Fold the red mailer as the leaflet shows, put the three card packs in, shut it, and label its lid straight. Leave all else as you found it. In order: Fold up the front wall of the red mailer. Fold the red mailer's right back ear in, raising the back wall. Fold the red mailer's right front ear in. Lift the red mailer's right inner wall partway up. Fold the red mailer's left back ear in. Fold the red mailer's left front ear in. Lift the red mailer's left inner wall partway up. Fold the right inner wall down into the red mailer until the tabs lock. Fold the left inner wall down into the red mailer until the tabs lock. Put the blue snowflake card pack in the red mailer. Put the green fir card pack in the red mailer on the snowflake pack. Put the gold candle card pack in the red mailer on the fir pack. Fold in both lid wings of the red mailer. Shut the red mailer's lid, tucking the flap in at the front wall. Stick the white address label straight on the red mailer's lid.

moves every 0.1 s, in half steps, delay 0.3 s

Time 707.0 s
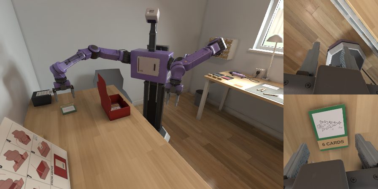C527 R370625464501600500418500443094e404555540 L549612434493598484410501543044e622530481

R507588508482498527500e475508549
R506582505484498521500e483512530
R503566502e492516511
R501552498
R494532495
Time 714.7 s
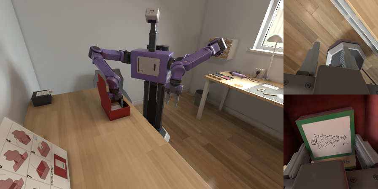C527 R456641465500600500412500452089e411556529 L549613433493598484410500543044e622530481

R511370526 L592460384e514526491
R509370552 L591458386e504520485
R493408592 L591456386e494516481
R473450625 L591458386e485512474
R453482645 L590458385e474508468
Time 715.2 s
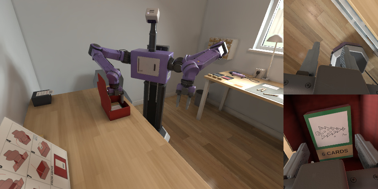C527 R457630466500600500412500452094e411550532 L563606416493599485410500543044e626535481

R439488647 L585460391e466504462
R435462629 L560470420
R436430605 L534482455
R430402585
R421396578
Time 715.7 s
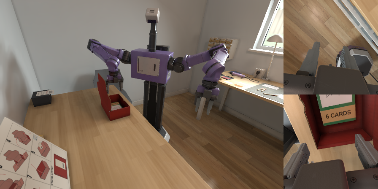C527 R451618488500600499412499452094e401545554 L581598393493599485410500543044e623538476

R401418578
R381452581
R370494582
R367530583
R379568577
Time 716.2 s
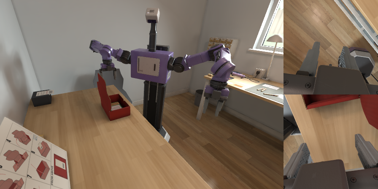C527 R436601507500600499412499452094e397550582 L586596388493599484410500543044e621538474

R389590571e536632582
R387576573
R385548573
R410520560
R445506536502500501500
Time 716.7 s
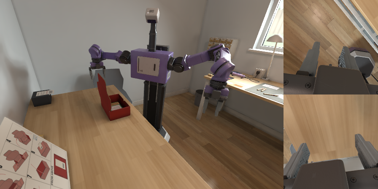C527 R412606522501600499413500452094e399576602 L585596388493598484410500543044e621538474

R478502516
hold
hold
hold
hold
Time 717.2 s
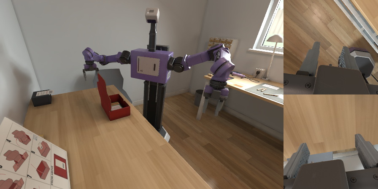C527 R396612532500600499413500452094e405588610 L585596388493598484410500543044e621538474

hold
L497498500
hold
hold
hold
hold
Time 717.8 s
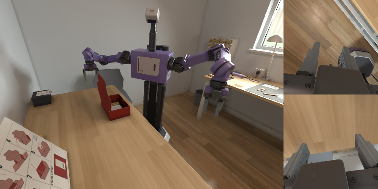C527 R396612532500600500413500452094e405588610 L585596388493598484410501543044e621538474

hold
B500500499
B500500496
B500500490
B500500484
B500500478
L497500500 B500500473
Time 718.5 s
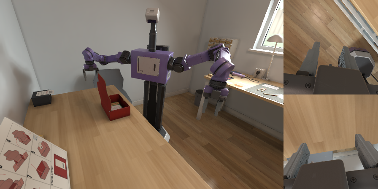C527 R396612532500600500412500452094e406588610 L585596388493598484410500543044e621537474

B500500468
R499500502 B500500463
B500500458
B500500453
L497498500 B500500449
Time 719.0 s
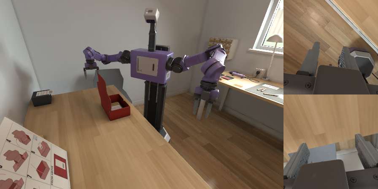C527 R394612543500600500409500459094e410587620 L570596384492598485413500550044e613537467

R500500503 B500500444
B500500439
B500500435
B500500431
B500500428
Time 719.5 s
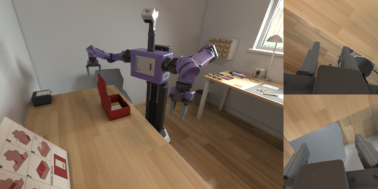C527 R393612567500600500403500475094e421588640 L539596379489598486423500564044e595537454

L500500500 B500500424
B500500422
B500500419
L499500502 B500500416
B500500414
